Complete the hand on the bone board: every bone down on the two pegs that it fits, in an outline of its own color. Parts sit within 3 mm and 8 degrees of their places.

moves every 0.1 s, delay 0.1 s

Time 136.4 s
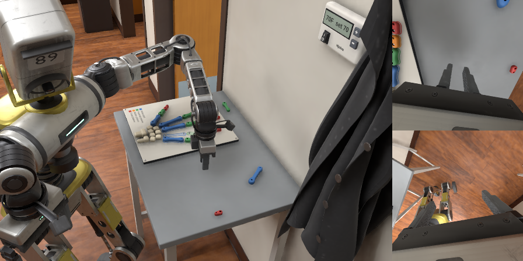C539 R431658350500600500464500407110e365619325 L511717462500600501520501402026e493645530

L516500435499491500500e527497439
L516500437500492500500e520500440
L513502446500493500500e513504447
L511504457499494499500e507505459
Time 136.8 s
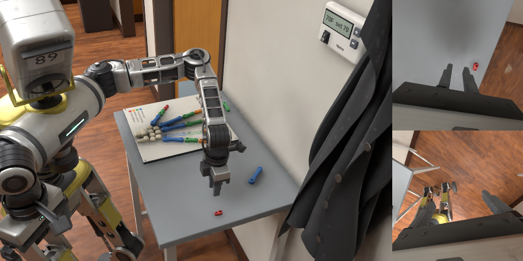C539 R431659349500600500464500407110e365619325 L518717436500600501532501405026e503645504

L507507473499496499500e503504474
L504509487
L502508496
L501506499500500500500
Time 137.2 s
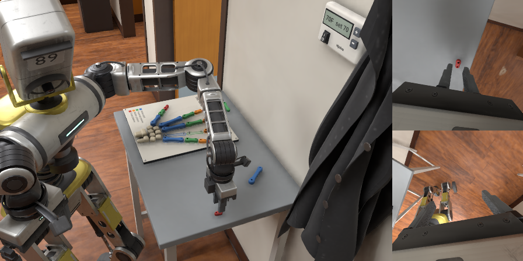C539 R431658350500600500464500407110e365619325 L520721428500600500535500406026e504647496

hold
hold
hold
L500506501
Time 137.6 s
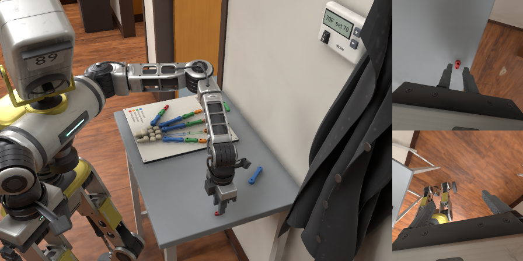C539 R431658350500600500464500407110e365619325 L520722428500600501535501406026e504648495

L500513501
L500516500
L500514500
L500509500
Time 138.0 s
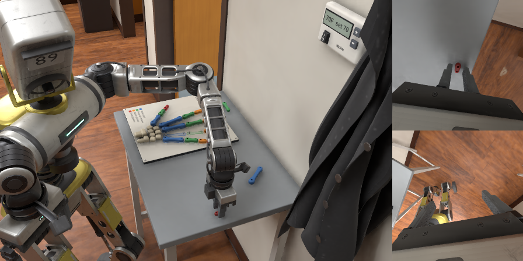C539 R431658350500600500464500407110e365619325 L520727428500600501535501406026e504651495

L500504500499500500500
hold
hold
hold
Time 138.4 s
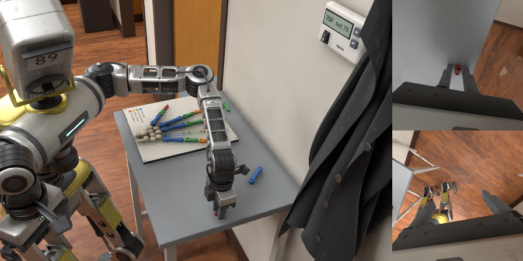C539 R431658350500600500464500407110e365619325 L520728428500600500535500406026e504651495

L500500500500500500474
hold
hold
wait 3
L500487500
